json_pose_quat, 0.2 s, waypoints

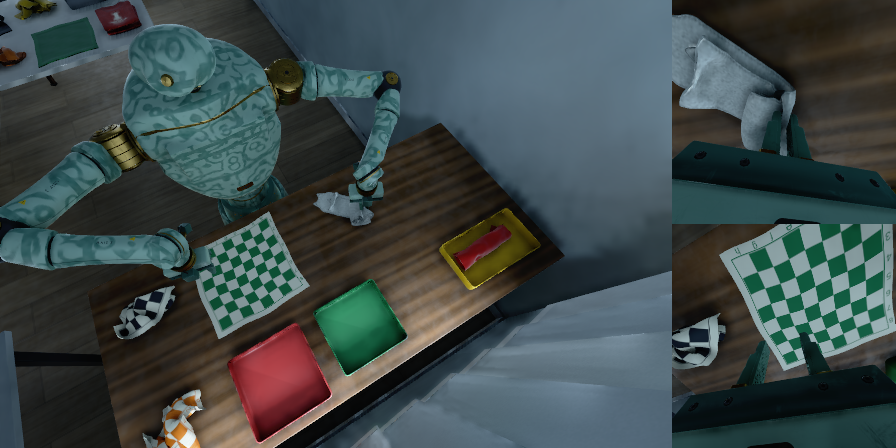R 413 -220 149, 0 1 -100, 18 98 1, 44. L 414 341 37, 1 2 -100, 43 90 2, 10. Base. Camera 814 -3 1005, -37 21 -91, 50 87 0
{"right": {"position": [0.413, -0.220, 0.149], "rotation": [0.003, -0.088, -0.996, -0.004], "gripper": 0.044}, "left": {"position": [0.414, 0.341, 0.037], "rotation": [0.005, 0.218, 0.976, 0.010], "gripper": 0.010}, "base": [0.000, 0.000, 0.000]}

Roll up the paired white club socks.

{"right": {"gripper": 0.043}, "left": {"position": [0.411, 0.337, 0.048], "rotation": [0.021, 0.226, 0.970, 0.087], "gripper": 0.007}}
